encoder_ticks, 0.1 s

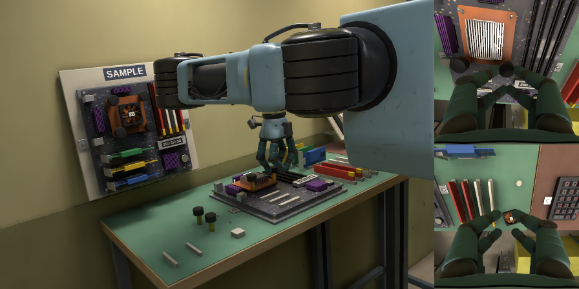R joints 100 82 -96 123 -87 92 -49, 385 -326 126, 0 0 -100, 0 -100 0, 16, tips 19 -16 131, 19 16 131, -19 16 131, -19 -17 131. L joints 91 16 -96 97 -90 84 -4, 420 -14 74, 0 0 -100, 9 -100 0, 17, tips 19 17 130, 19 -17 131, -19 -4 126, -19 6 127. Torso joints 687. Base. Camera -227 592 350, 82 -54 -22, -57 -82 -11
3181,2983,959,3453,1059,3099,1492,16,19,-16,131,19,16,131,-19,16,131,-19,-17,131,3078,2226,959,3147,1022,3004,2004,17,19,17,130,19,-17,131,-19,-4,126,-19,6,127,687,0,0,2048

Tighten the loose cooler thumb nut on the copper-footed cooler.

3181,2983,959,3453,1058,3099,1492,16,18,-16,131,19,17,131,-19,16,131,-19,-16,131,3079,2252,960,3164,1018,3004,1523,3,19,-10,116,19,24,103,-19,23,106,-19,-21,107,687,0,0,2048
